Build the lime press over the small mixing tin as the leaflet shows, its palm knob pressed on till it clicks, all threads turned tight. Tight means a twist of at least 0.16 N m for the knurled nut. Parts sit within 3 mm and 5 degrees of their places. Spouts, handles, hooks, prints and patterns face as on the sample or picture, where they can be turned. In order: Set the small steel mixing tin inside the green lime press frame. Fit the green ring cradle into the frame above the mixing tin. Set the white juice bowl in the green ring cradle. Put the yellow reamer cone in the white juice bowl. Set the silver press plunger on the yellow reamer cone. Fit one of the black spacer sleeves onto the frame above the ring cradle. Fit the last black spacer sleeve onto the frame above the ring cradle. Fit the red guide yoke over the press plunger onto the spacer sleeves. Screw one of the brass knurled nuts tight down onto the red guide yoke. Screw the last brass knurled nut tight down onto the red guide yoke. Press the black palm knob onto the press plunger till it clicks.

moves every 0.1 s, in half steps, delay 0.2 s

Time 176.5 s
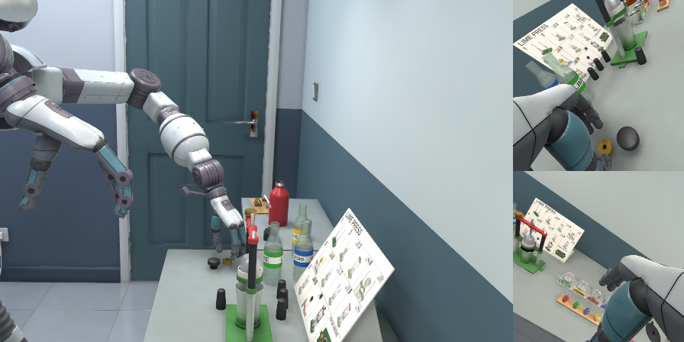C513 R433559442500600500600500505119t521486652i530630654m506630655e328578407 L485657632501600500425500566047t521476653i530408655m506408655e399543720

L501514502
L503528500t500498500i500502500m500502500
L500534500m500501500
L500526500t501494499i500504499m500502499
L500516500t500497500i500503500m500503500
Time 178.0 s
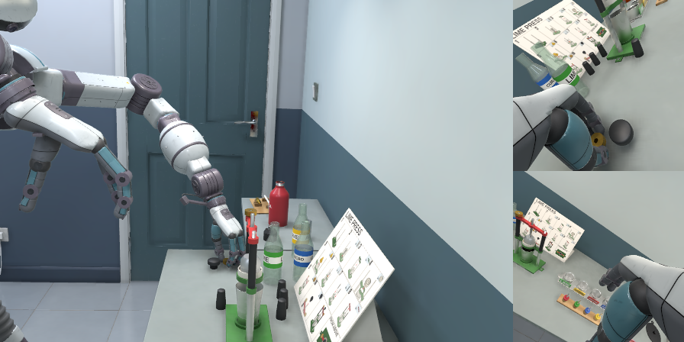C513 R433559442500600500600500505119t521486652i530630654m506630655e328578407 L485664632501600500425500566021t522462652i530422654m506420654e400547718

Lt500493498i500504499
hold
hold
L500486500
L500468500498498501500
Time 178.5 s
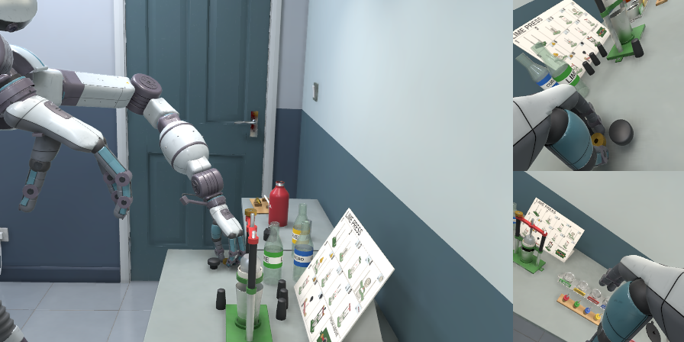C513 R433559442500600500600500505119t521486652i530630654m506630655e328578407 L485664632501600500425500566021t522462653i530422654m506420654e400547718

L503436500500490500500
L502412499500480500500e471472525
L500394500500472500500t500492498i499505499e467470526
L499390498500470500500t500490497i499506498e469468525
L500386500500468500500t501489497i499507498m500504499e472468520
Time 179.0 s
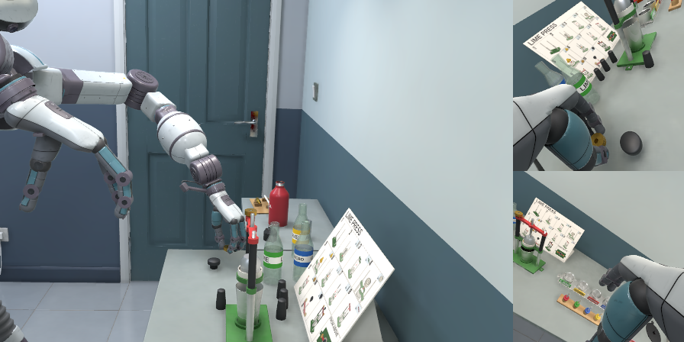C513 R433559442500600500600500505119t521486652i530630654m506630655e328578407 L485650632501600500419501559021t522462653i530422654m506420654e396543722

L499392498501468502500e481468514
L501388494500470500500t501488497i500508498m501506498e487462509
L503390488500470500500
L504392478501466502500
L506394464501464502500e529460479
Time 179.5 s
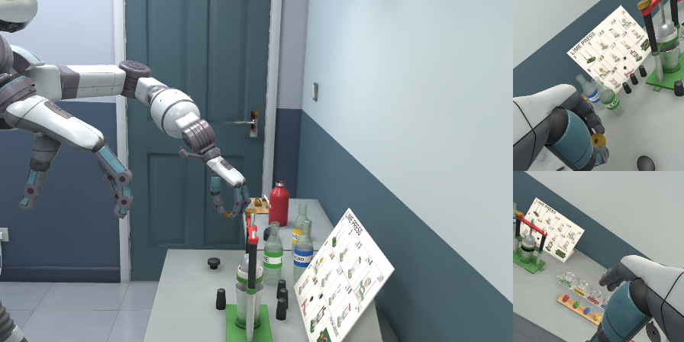C513 R433559442499600500600501505119t521486652i530630654m506630655e328578407 L485622631501600500406501534020t522462653i530422654m506421654e390535726

L509406447501464502500e547458466
L511418433500464500500e564460449
L511434416501462502500e583464430
L514446403503462500500e592466419
L516460395503466500500e598468403
